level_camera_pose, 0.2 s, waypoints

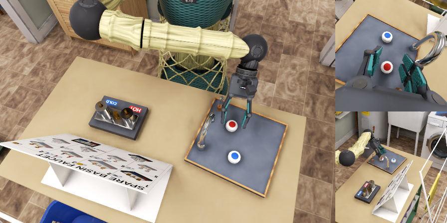R 171 741 379, -18 77 -61, -96 0 29, 55. Camera 834, -6 87 49, 100 7 0
R543685345482577439404500529055

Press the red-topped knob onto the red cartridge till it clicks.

R543689345482577439404501528055
